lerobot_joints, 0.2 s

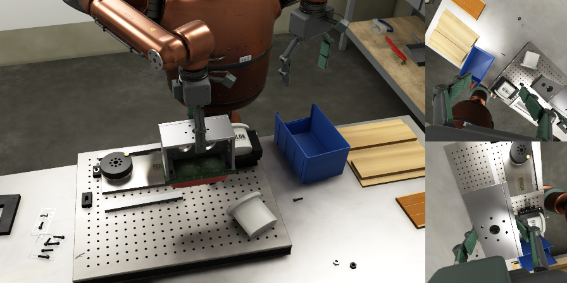R joints 119 56 -111 74 -54 84 -58, 608 -181 280, -1 0 -100, -100 0 1, 89. L joints 130 56 -109 82 -50 89 -115, 529 123 366, 0 1 -100, 39 -92 -1, 122. Torso joints 470. Camera 1491 -318 1061, -73 15 -67, 21 98 -1
{"right_j1.pos": 118.8, "right_j2.pos": 55.5, "right_j3.pos": -110.9, "right_j4.pos": 73.5, "right_j5.pos": -54.1, "right_j6.pos": 84.0, "right_j7.pos": -58.2, "right_grip.pos": 65, "left_j1.pos": 129.9, "left_j2.pos": 56.4, "left_j3.pos": -108.7, "left_j4.pos": 82.4, "left_j5.pos": -49.7, "left_j6.pos": 89.2, "left_j7.pos": -114.6, "left_grip.pos": 88, "t1.pos": 469.6}

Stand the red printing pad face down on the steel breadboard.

{"right_j1.pos": 115.0, "right_j2.pos": 53.1, "right_j3.pos": -111.6, "right_j4.pos": 60.6, "right_j5.pos": -54.1, "right_j6.pos": 86.3, "right_j7.pos": -67.8, "right_grip.pos": 54, "left_j1.pos": 130.7, "left_j2.pos": 54.9, "left_j3.pos": -110.7, "left_j4.pos": 88.9, "left_j5.pos": -48.7, "left_j6.pos": 82.5, "left_j7.pos": -96.7, "left_grip.pos": 88, "t1.pos": 469.8}
